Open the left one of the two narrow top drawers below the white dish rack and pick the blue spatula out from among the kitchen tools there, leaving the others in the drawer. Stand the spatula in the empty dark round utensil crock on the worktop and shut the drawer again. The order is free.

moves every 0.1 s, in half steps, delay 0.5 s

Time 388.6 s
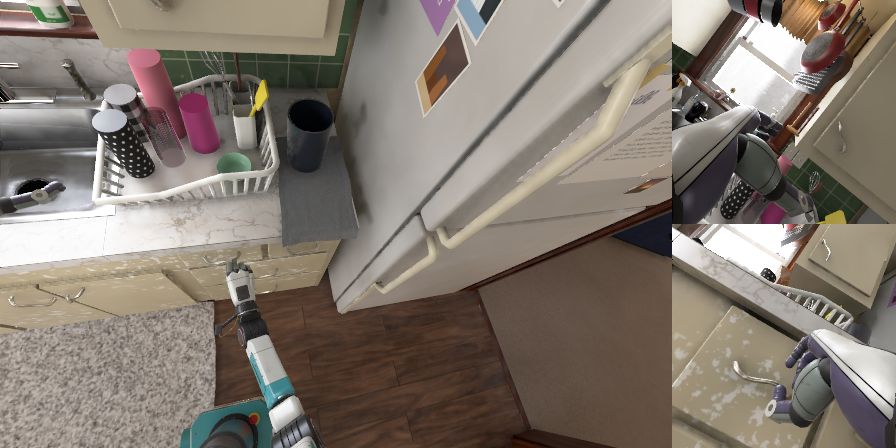C562 R461739324464557574489419557013t517525604i517570605m506536586r491531579l481532570e517694214 L408602317556507582579525444093t515510622i521397619m504395623r487394619l472399598e365667222

hold
hold
hold
hold
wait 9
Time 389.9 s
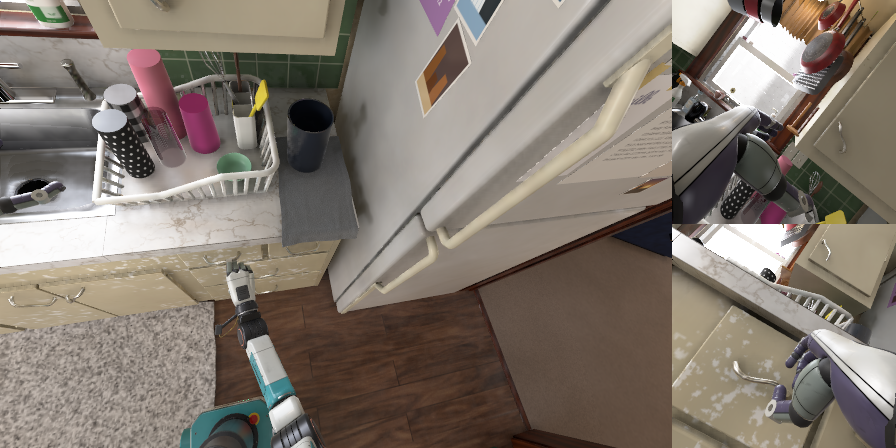C562 R461739324464557574489419557013t517525604i517570605m506536586r491531579l481532570e517694214 L408602317556507582579525444093t515510622i521397619m504395623r487394619l472399598e365667222

hold
hold
hold
hold
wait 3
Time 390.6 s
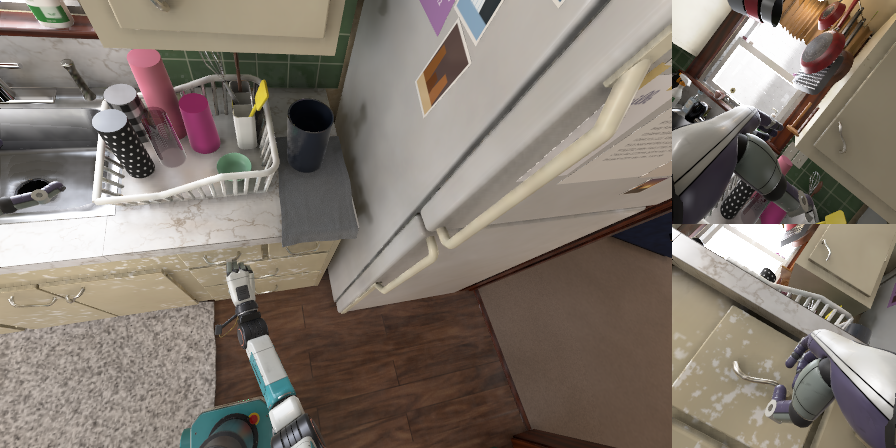C562 R461739324464557574489419557013t517525604i517570605m506536586r491531579l481532570e517694214 L408602317556507582579525444093t515510622i521397619m504395623r487394619l472399598e365667222

hold
hold
hold
hold
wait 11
